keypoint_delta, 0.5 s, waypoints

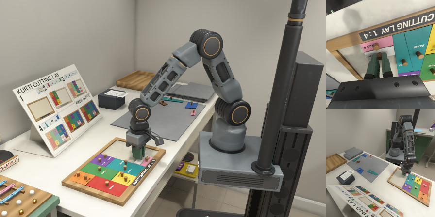R -64 613 977, 0 100 0, -47 0 -89, 10. Base. Camera 651, 2 39 92, 100 -5 0

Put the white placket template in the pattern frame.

R500503499507500514493500487 B500500499
